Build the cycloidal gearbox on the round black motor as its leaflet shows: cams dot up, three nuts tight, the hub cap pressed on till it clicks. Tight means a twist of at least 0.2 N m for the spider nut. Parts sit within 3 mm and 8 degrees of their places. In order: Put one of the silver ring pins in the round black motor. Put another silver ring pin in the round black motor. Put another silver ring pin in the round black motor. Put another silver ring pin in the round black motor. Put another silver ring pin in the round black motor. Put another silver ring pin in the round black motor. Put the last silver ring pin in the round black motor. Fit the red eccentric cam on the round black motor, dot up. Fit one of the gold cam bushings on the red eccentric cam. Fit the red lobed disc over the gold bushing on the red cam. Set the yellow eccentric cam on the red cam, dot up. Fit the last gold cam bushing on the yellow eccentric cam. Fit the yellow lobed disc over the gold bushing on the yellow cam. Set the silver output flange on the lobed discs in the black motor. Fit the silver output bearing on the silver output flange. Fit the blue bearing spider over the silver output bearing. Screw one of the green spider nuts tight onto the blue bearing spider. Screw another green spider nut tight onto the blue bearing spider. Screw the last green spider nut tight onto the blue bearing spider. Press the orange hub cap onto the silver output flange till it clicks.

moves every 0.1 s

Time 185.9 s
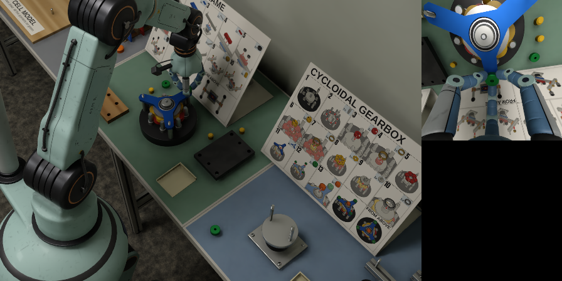C554 R484792509500600500512500599018t500483646i516507646m486509646e449674450

R500499500500554500500t500526484i466484474m532479473
R500499501500554500500
R500499501500553500500
R500499500500553500500
R500499500500553500500
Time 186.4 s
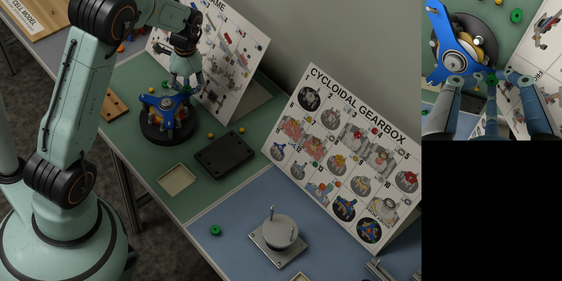C554 R484792509500600500590500544018t500483646i516507646m486509646e449674450

R500499500500554500500i466485475
R500499501500551499500
R500499501499540499500
R500499501500530500500t500521488i471489481m526482479
R501499501500523500500
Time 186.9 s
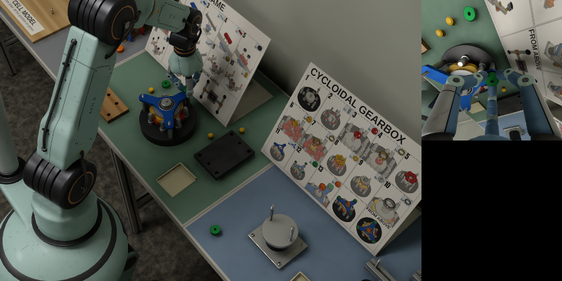C554 R484792509500600500594500465018t500484646i516507646m486510646e449674451

R501499501500522500500t500523487i468488478m529479476
R501499501500522500500t500526484i465487474m532478472
R501499501500522500500
R501499501500523500500i464488475m531477472
R501499500500521500500t500525485i464489475m530475472
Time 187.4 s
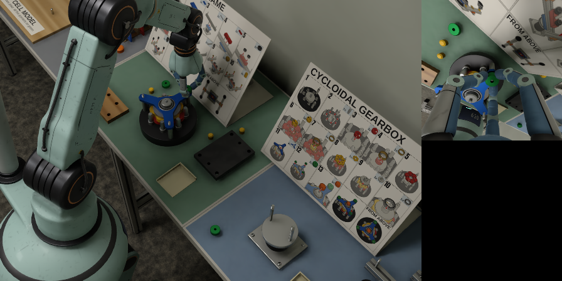C554 R484792509500600500572500431018t500484645i516505646m487512646e449674451

R502499500500513499500
Ri463491475m529473472
hold
Ri463493475
R501499500501502500500
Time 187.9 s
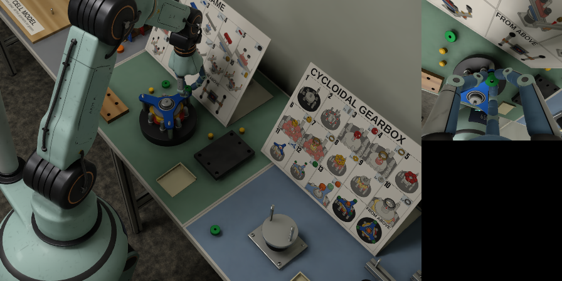C554 R484792509500600500564500423018t500484645i516505646m487511646e449674451

R501499500501510500500
R502499500500517500500i462494475m528472472
R502499500500514500500
hold
Rt501525485i462495475m528471471
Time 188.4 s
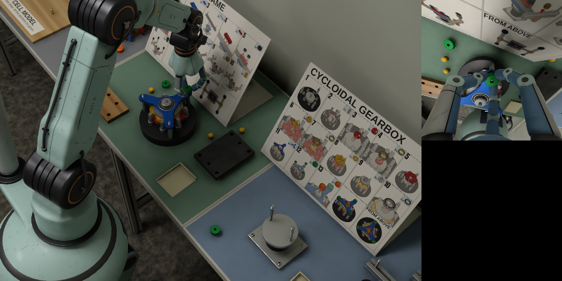C554 R484792509500600500550500413018t500484645i516506646m487512646e449674451

hold
R501499500t501519489i469492481m526478478
R500499500t500507497i489498496m509491495
R499499499t500499500i501499500m499500500
Rt500497500i502502500m498501500
R500498499t500495500i503503500m496502500
R500491499t500493500i504506500m492502500
